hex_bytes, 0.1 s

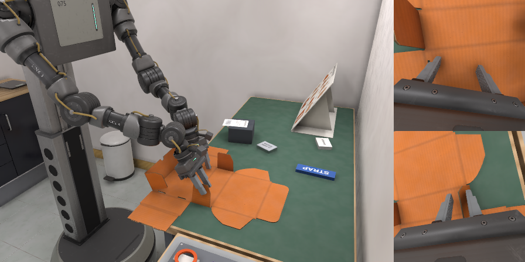R 11 599 814, 47 86 -19, -45 4 -89, 29. L -2 639 978, 26 93 -25, -70 0 -71, 76. Base. Camera 1476, -1 43 90, 100 3 0

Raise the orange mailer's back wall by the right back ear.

80D86183D8007E37E1C3F8008008008008008004F5800800800
